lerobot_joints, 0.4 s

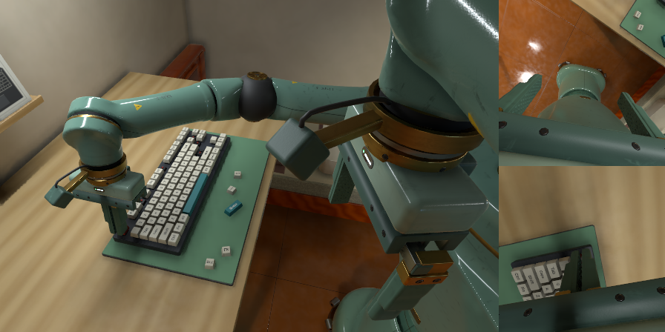R joints 116 16 -83 50 -122 108 -73, 738 -131 53, 6 16 -99, 95 -30 1, 3. L joints 158 25 -83 104 -91 129 -140, 411 76 292, 0 0 -100, 0 -100 0, 110. Torso joints 85. Base. Camera 533 227 537, -8 -72 -69, -100 8 3
{"right_j1.pos": 116.2, "right_j2.pos": 16.0, "right_j3.pos": -83.0, "right_j4.pos": 50.2, "right_j5.pos": -122.3, "right_j6.pos": 108.3, "right_j7.pos": -73.0, "right_grip.pos": 3, "left_j1.pos": 157.9, "left_j2.pos": 25.5, "left_j3.pos": -82.8, "left_j4.pos": 103.7, "left_j5.pos": -90.6, "left_j6.pos": 129.5, "left_j7.pos": -140.2, "left_grip.pos": 100, "t1.pos": 84.9, "forward.pos": 0.0, "left.pos": 0.0, "turn_left.pos": 0.0}

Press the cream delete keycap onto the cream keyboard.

{"right_j1.pos": 116.0, "right_j2.pos": 19.4, "right_j3.pos": -79.3, "right_j4.pos": 61.3, "right_j5.pos": -127.4, "right_j6.pos": 111.6, "right_j7.pos": -55.9, "right_grip.pos": 28, "left_j1.pos": 158.0, "left_j2.pos": 25.5, "left_j3.pos": -82.8, "left_j4.pos": 103.7, "left_j5.pos": -90.6, "left_j6.pos": 129.5, "left_j7.pos": -140.3, "left_grip.pos": 100, "t1.pos": 84.6, "forward.pos": 0.2, "left.pos": -0.1, "turn_left.pos": 0.0}
